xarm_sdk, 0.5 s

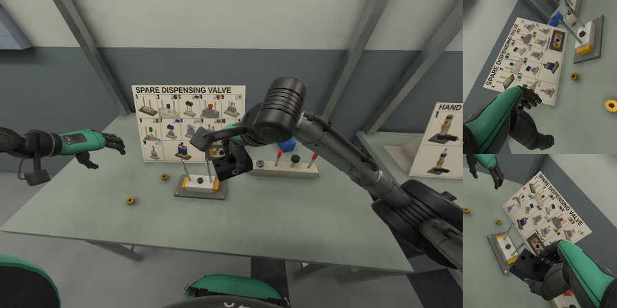R 391 31 201, 0 -1 -100, 86 50 -1, 45, tips 16 21 124, 21 82 128, 3 79 127, -13 79 121, -27 88 110. L 427 449 128, 27 19 -94, -76 64 -9, 70, tips 15 -5 125, 21 -89 126, 4 -89 125, -12 -90 122, -28 -91 109. Base. Head 6 41. Camera 127 9 503, 69 8 -72, 10 -99 -1
right.set_servo_cartesian([391.2, 30.7, 200.7, -179.6, 0.2, 120.2])
right.set_gripper_position(395)
right.move_thumb(15.8, 21.0, 124.1)
right.move_index(20.6, 82.2, 127.8)
right.move_middle(2.9, 79.0, 126.9)
right.move_ring(-12.5, 79.2, 121.2)
right.move_little(-27.4, 88.1, 109.6)
left.set_servo_cartesian([426.9, 449.0, 127.7, -174.3, 18.5, -128.6])
left.set_gripper_position(616)
left.move_thumb(15.2, -4.6, 124.7)
left.move_index(21.0, -89.1, 125.6)
left.move_middle(4.1, -89.1, 125.3)
left.move_ring(-12.4, -90.0, 121.6)
left.move_little(-27.6, -91.1, 108.6)
base.move(0.0, 0.0, 0.0)
head.move(5.8, 40.7)

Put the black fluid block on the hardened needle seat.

right.set_servo_cartesian([416.1, 134.1, 219.3, -179.5, 0.4, 99.8])
right.set_gripper_position(261)
right.move_thumb(11.8, 47.0, 116.1)
right.move_index(20.5, 80.8, 127.9)
right.move_middle(4.2, 56.4, 119.4)
right.move_ring(-12.3, 76.0, 120.7)
right.move_little(-27.7, 89.2, 109.6)
left.set_servo_cartesian([426.6, 449.1, 127.8, -174.2, 18.5, -128.5])
left.set_gripper_position(617)
left.move_thumb(15.3, -4.4, 124.7)
left.move_index(20.9, -89.3, 125.6)
left.move_middle(4.1, -89.3, 125.3)
left.move_ring(-12.5, -90.1, 121.6)
left.move_little(-27.7, -91.8, 108.6)
